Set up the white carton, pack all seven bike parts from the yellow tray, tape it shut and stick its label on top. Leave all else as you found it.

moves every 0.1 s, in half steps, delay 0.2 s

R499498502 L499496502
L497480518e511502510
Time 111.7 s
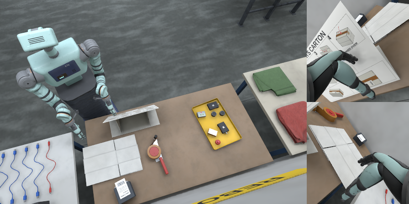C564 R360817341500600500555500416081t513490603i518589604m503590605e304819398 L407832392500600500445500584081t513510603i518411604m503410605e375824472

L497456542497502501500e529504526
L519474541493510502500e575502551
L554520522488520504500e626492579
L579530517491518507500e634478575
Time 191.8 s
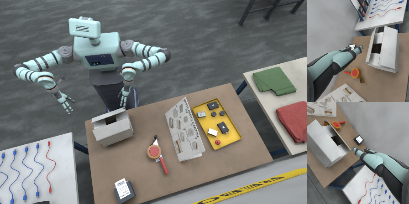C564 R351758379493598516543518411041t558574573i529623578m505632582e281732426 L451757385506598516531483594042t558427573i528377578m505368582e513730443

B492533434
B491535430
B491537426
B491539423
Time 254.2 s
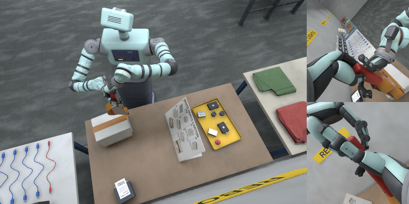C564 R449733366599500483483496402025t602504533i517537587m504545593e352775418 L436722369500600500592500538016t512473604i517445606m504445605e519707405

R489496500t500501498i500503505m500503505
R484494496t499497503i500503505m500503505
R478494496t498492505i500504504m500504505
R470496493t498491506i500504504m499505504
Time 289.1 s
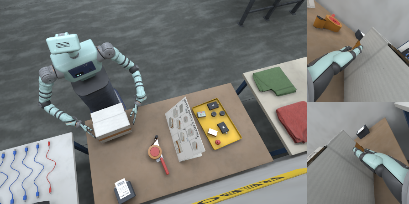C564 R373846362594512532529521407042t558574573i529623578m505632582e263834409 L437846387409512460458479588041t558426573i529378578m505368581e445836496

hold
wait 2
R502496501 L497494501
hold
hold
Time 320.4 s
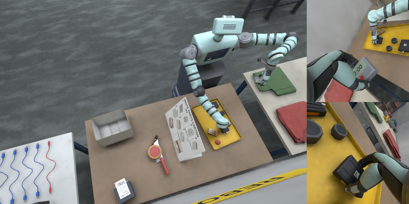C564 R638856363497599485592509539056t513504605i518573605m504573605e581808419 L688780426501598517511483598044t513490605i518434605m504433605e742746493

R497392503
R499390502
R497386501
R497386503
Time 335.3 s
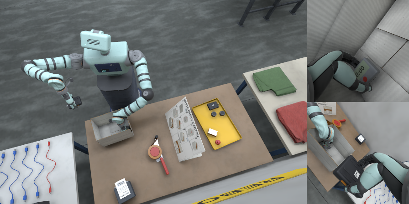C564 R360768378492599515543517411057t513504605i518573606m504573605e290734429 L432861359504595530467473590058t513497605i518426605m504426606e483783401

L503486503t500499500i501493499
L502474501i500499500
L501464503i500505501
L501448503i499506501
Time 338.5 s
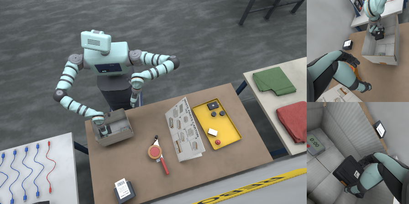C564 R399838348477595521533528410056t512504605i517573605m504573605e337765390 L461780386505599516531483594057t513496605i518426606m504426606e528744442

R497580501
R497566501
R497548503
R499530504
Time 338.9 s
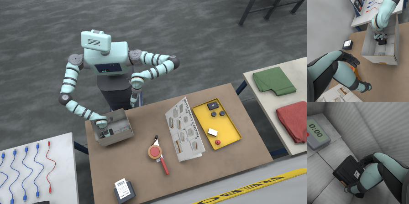C564 R399857347477595521533528410056t512504605i517573605m504573605e340777390 L461780386505599516531483594057t513496605i518426606m504426606e528744442

Rt503533494i500479497m499489498
hold
hold
hold
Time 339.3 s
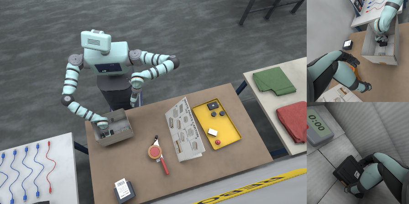C564 R399861348477595521533527410056t513504605i517572605m503573605e341780390 L461780386505599516531483594057t513496605i518426606m504426606e528744442

R497500501500500500500
L497496501
L496496500
hold
L497498501
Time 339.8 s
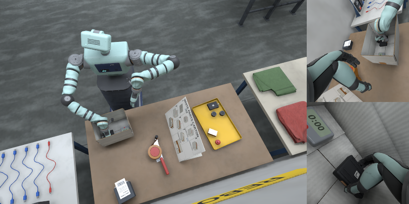C564 R399861348478595520533527410056t513504604i517572605m503573605e341780390 L461780386505599516531483594057t513496605i518426606m504426606e528744442

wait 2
Rt501525498i500485499m500492499
Rt500509500i500495500m500497500
Rt500499500i500501500m500501500
Rt500499500i500502500
Rt500499500i500503500m500502500
Rt500499500i500504500m500503500
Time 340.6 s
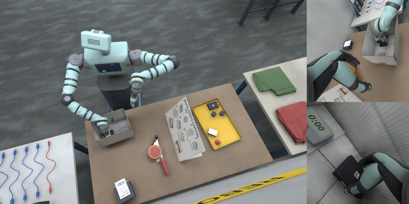C564 R399861348478595520533527410060t513501604i517572605m503573605e341780390 L461780386505599516531483594057t513496605i518426606m504426606e528744442

Rt500497500i500508500m500506500
Rt500497500i501511500m500506500
R497500501i501513499
Rt500500501i501513499
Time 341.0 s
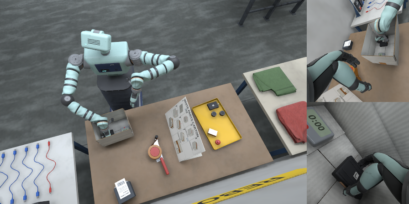C564 R399861348478595520533527410065t513497604i517573605m503578605e341780390 L461780386505599516531483594057t513496605i518426606m504426606e528744442

Rt500501500i501514498
Ri502514498
R498502499i502513497
R497494501i502512497
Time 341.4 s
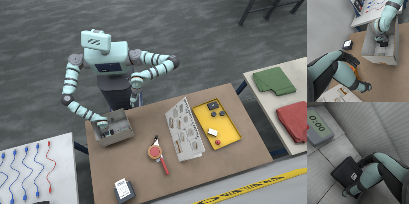C564 R399861348478595520533527410070t513497605i517578606m503580605e341780390 L461780386505599516531483594057t513496605i518426606m504426606e527744441

R497484501
R500472500i500501499
R499460504i499493501
R496440505i499492501
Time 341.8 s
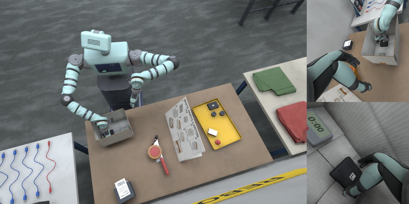C564 R399858347477595521533527410075t513497604i519589603m503580605e340778390 L461781386505599516531483594057t513496605i518426606m504426606e528744441

R499424504i499494501e492450499
R497410501i500497501
R498398499
R499394502
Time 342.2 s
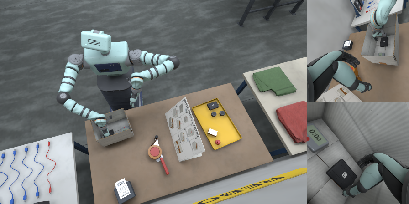C564 R399842348477595520533527410071t512498604i518581605m503581605e337767390 L461780386505599516531483594057t513496605i518426606m504426606e528744442

R499392502
R497392503
R493396508
R472410524500500496500
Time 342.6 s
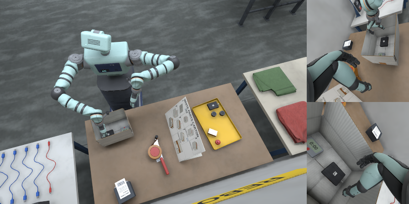C564 R399819348477595520533527410071t512497604i518581605m503581605e335754392 L461780386505599516531483594057t513496605i518426606m504426606e528744442

R450426543498498493500
R435438555498496493500
R429442559499496491500
R428444561499496491500
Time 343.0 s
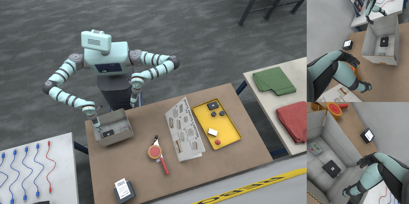C564 R390802355481597518536524410071t512497604i518581605m503581605e321744399 L461780386505599516531483594057t513496605i518426606m504426606e528744442

R428446561501496492500
R428446561501496492500
R428446561498498493500
R428446561498498493500
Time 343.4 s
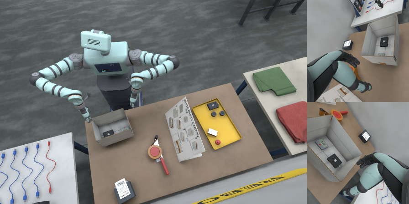C564 R374790368488598516540520411071t512497604i518581605m503581605e301739413 L461780386505599516531483594057t513496605i518426606m504426606e528744442

R434450557501496492500
R461470537
R487490512
hold
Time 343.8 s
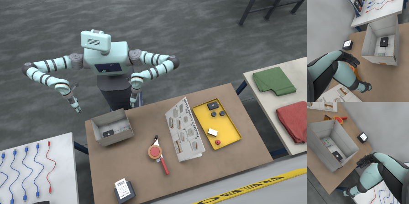C564 R361780379493599515543516411071t512497604i518581605m503581605e289738428 L461780386505599516531483594057t513496605i518426606m504426606e528744442

R503498499
hold
hold
L500496506
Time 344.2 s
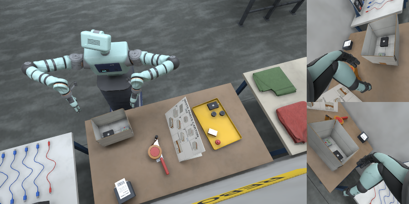C564 R361780379492598516543518412071t512497604i518581605m503581605e289738428 L461781386505599516531483594057t513496605i518426606m504426606e527744441

L500496506
hold
hold
hold
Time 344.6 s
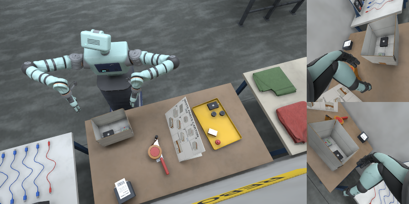C564 R361780379492598516543518411071t512497604i518581605m503581605e289738428 L461780386505599516531483594057t513496605i518426606m504426606e528744442

B500503500
B500510501
B500517502
B500523502
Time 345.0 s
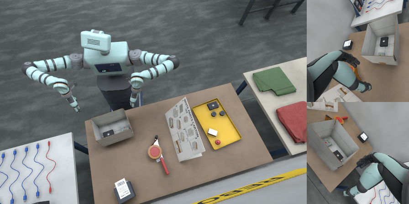C564 R362781379493598516543517412071t512497604i518581605m503581605e291738428 L462780386506599516530483594057t513496605i518426606m504426606e530744442

B499530503
B499536503
B499541504
B499547505
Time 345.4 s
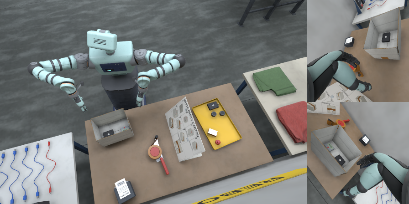C564 R377780380492598516544518412071t512497604i518581605m503581605e304738428 L476780388505599516530483594057t513496605i518426606m504426606e543744445

B499552505
B499556505
B499560506
B499563506
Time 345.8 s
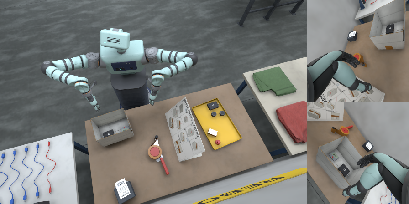C564 R401780382492598516545517413071t512497604i518581605m503581605e328738429 L500780391505599516528483594057t513496605i518426606m504426606e566744449

B499566506
B499568507
B499570507
B499571507
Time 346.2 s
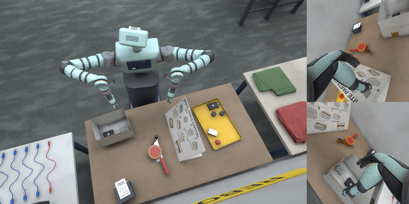C564 R432780384492598515547518414071t512497604i518581605m503581605e358738430 L532780396504599516526483595057t513496605i518426606m504426606e596744454

B499571507
B498570507
B498568506
B499567506
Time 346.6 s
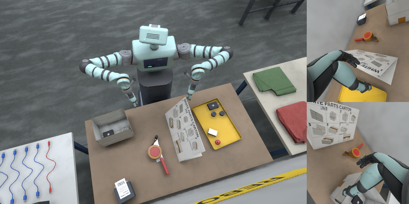C564 R467780388491598515549518415071t512497604i518581605m503581605e391738432 L566780402504599517524483596057t513496605i518426606m504426606e628744462

B499565506
B499561506
B499557506
R495498502 B499553505
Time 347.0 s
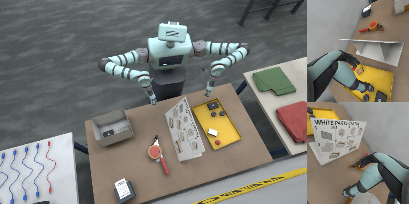C564 R498780392491598515550518415071t512497604i518581605m503581605e421738434 L596780408503599517522483596057t513496605i518426606m504426606e658744468

B499549504
B499543504
B499538504
B500532503
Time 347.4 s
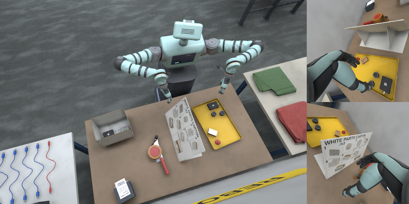C564 R521780395490598515552518416071t512497604i518581605m503581605e443738437 L619780413503599517521483596057t513496605i518426606m504426606e680743474

B500525502
B500518502
B500512502
hold
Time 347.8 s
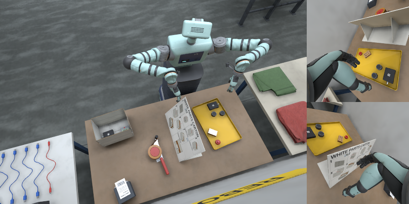C564 R534780397490598515552518417071t512497604i518581605m503581605e455738438 L632781415503599517520483596057t513496605i518426606m504426606e692743477

hold
hold
hold
hold
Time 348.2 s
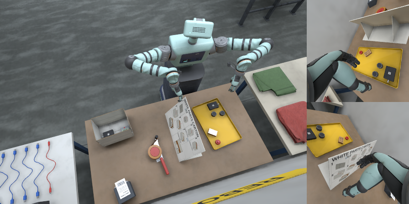C564 R534780397491598515553518417071t512497604i518581605m503581605e457738438 L632780415503599517520483596057t513496605i518426606m504426606e693743478

hold
L491524467498504499500t500502500i500498500m500498500
L478552432497506497500
L472562419495508496500
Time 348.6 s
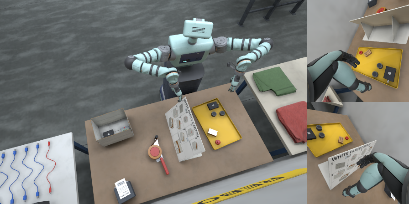C564 R534780398490598515553517417071t512497604i518581605m503581605e457738438 L632782412504599516521483596057t513496605i518426606m504426606e692745475

L471562417493508495500
L472562419492508497500
L475562423494508498500
L475560423492508497500
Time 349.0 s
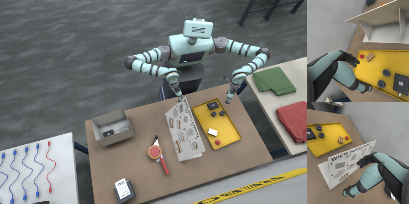C564 R534781397491598515553518417071t512497604i518581605m503581605e457738438 L626797393507599513526485595060t513497605i518424606m504424606e686754459

L474560420493508495500
L472562419493508495500
L474562420492508497500
L474562420492508497500
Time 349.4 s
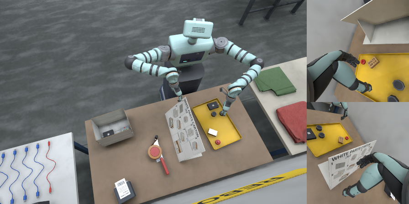C564 R534780397490598515553517417071t512497604i518581605m503581605e457738438 L622809378511599510531487594060t513497605i518424606m504424606e679761449

L475564423492508497500
L477568430492508497500
L481576442493508495500
L489584466
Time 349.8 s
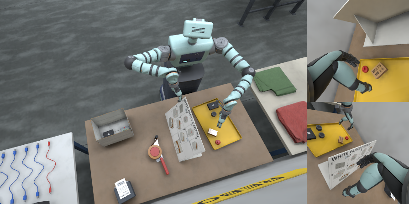C564 R534780397491598515553518417071t512497604i518581605m503581605e457738438 L616825357513599506537490592060t513497605i518424606m504424606e663775436

L496582488
L500550500497500501500
L500516504
hold
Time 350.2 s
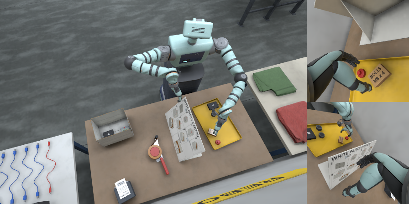C564 R534780397491598515553518417071t512497604i518581605m503581605e457738438 L614841352515599504539491592060t513497605i518424606m504424606e656785434

hold
hold
hold
L502496501
L504496500
